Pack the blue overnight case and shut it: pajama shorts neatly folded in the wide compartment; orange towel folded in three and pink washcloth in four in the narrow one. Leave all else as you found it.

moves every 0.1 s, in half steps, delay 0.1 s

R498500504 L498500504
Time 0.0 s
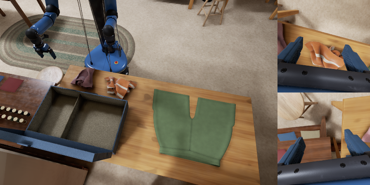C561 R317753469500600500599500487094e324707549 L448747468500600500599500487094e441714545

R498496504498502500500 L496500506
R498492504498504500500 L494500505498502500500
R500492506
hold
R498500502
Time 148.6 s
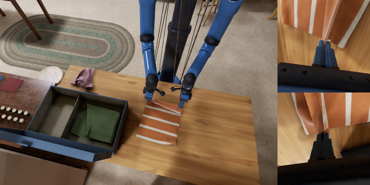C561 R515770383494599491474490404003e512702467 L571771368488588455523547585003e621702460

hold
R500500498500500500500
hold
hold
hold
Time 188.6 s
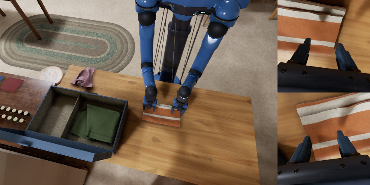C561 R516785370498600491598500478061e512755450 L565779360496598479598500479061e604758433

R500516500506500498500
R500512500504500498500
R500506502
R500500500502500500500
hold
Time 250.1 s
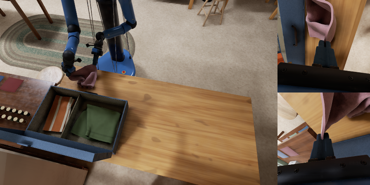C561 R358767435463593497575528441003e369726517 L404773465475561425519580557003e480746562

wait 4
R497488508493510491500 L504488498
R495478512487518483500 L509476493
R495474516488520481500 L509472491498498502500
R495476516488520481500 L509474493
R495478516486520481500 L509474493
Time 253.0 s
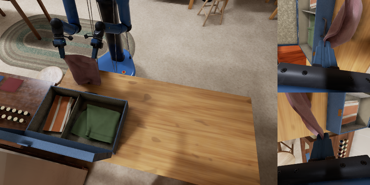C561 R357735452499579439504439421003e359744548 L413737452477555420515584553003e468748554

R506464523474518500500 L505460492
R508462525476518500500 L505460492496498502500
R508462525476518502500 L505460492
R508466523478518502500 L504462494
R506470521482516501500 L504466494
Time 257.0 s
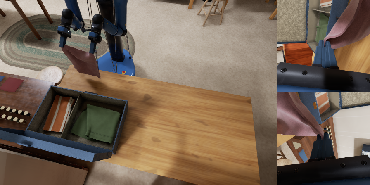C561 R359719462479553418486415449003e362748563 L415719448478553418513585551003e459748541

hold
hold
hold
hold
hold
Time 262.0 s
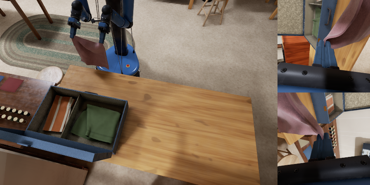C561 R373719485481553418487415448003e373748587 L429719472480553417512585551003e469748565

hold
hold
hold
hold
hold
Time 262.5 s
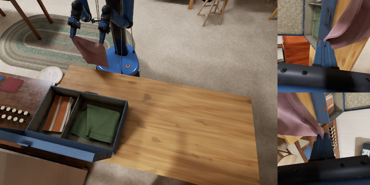C561 R373719485481553418487415448003e373748587 L429719472480553417512585551003e469748565

hold
hold
R495506508 L500506506
R491512511 L501510510
R487518517 L501514512
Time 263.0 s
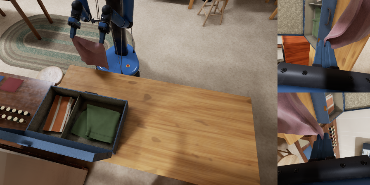C561 R373719485481553418487415448003e373748587 L429720472480553417512585551003e470748566

R484522521 L501520514
R486528521498500502500 L503528518
R490532521 L502532520500498500500
R496536524 L502532522
R498536524 L502534522
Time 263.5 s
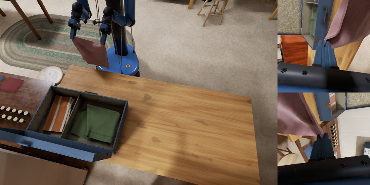C561 R370725489480553417488415449003e371749598 L430726476481553417512585551003e475749573

R500538522500498500500 L502536522
R500538520 L500538520
R501540514 L499540514
R500540506502500498500 L500540506502500498500
R498538502 L498538504504500498500
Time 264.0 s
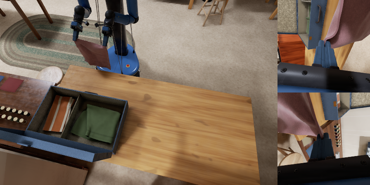C561 R371735494481553417488415448003e369748611 L431735480481553417512585551003e483748582

R498534502502500498500 L498534502
R498528502502500498500 L498526502502500500500
R498520504502500500500 L498520504
R498510504
R498504502 L498504504
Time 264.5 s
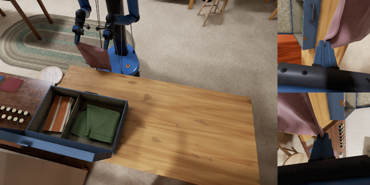C561 R371744494481556419488417446003e369748614 L431744480481555419512583554003e485748585

hold
hold
hold
hold
R496500504 L496500504
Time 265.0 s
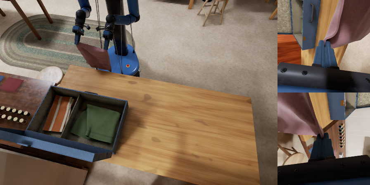C561 R371744494481556419488417446003e369748614 L431744480481555419512583554003e485748585

R494502502 L494498502
R496502502
hold
L498502504
hold
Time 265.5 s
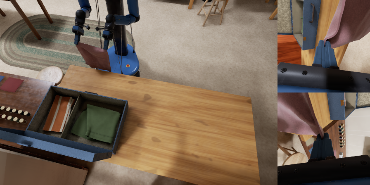C561 R371744494481556419488417446003e369748614 L431744480481555419512583554003e484748585

hold
hold
hold
hold
R496510498502500498500 L496508500502500500500
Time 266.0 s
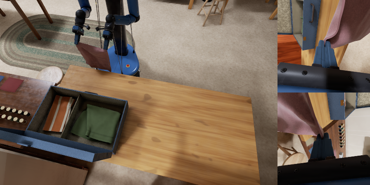C561 R371744494481556419488417446003e369748614 L431744480481555419512583554003e484748585

R495518492 L496518494
R493526483502500498500 L495526488504498498500
R494532479504500498500 L493532483504498498500
R494536473504498498500 L492536477504498498500
R492538469504498498500 L492538473506498498500
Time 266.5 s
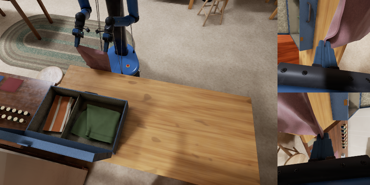C561 R370749490482558421487419443003e370748611 L430749477482558420513582556003e483748583

R491536467506498498500 L492534471506500498500
R491530465506500498500 L490530469506500498500
R491526463506500498500 L491528467508498499500
R491524461508500497500 L491524463508498499500
R489522459508500497500 L489522459506500498500
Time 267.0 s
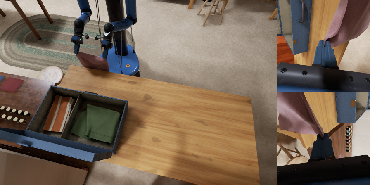C561 R368758480483562424487422439003e371749602 L428758468484563424513578562003e477749577

R487520457506500498500 L487520457506500496500
R487518457506500498500 L488518455508500497500
R488516455508500499500 L488516455508500499500
R488514455508500497500 L490514455508500499500
R490512455506500496500 L490512455506500498500
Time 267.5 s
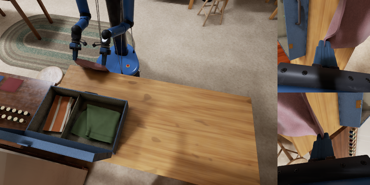C561 R366763468484568428486427433003e371748587 L426763455485568428514573567003e470748565

R490510455506500498500 L488508455506500498500
R488508455506500498500 L488506455506500498500
R488506455506500498500 L488506455506500498500
R488504455506500498500 L490506455506500498500
R488504455506500498500 L490504453506500498500
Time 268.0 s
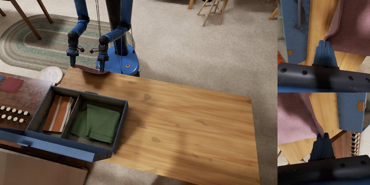C561 R363765454486573433484431429003e371745572 L423766441486573433515569571003e464745551

R490504455504500498500 L488502453
R490504455504500498500 L488502455504500498500
R488504455506500498500 L490504455506500498500
R488504453 L490504455
R488504453504500498500 L488504453504500500500
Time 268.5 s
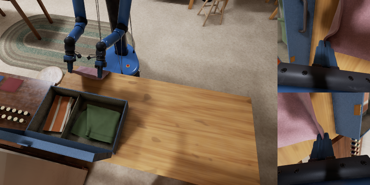C561 R360767441486576437484435426003e369739558 L421767428487576437516565575003e459739538

R488504455 L488504455504500498500
R490504455502500498500 L490502455
R491504461502500498500 L489502459502500500500
R491502467502500500500 L491502465502500500500
R492502473502500500500 L494502475502500498500
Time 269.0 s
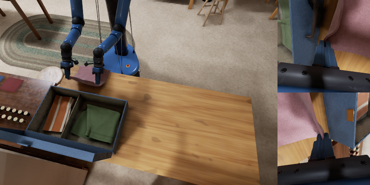C561 R358768427487578439483438424003e368730544 L418768415487578439516562576003e455732525

R493502481 L495502484
R496500494 L497500492
hold
hold
hold
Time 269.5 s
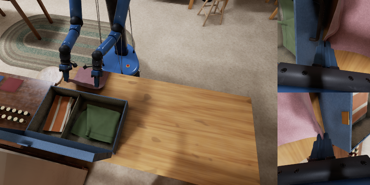C561 R357768422487579440483438423003e367726539 L417768410487579440517562577003e453728520

R498500502502500500500 L498500504502500500500
hold
hold
R500502504
L500500502
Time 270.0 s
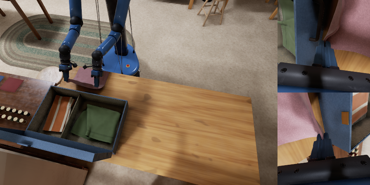C561 R357768422487579440483439423003e367726539 L417768410487579440517561577003e453728520

R498502496 L496500494
R495502486 L495500486
R493500481 L493502481
R495500486500498500500 L493500483
R500498504496498500500 L498496502496500502500
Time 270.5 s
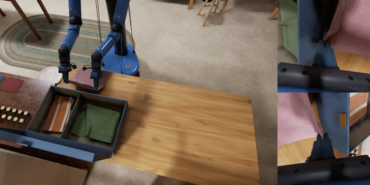C561 R356768419487579440483439423003e367723536 L416768406487579440517561577003e452725517

R502492522490500501500 L504492522490500503500
R507490541488500503500 L507492541488500503500
R508490549488500503500 L506490549488500503500
R508494547488500503500 L506492547488500503500
R507500541490500503500 L507498541488500501500
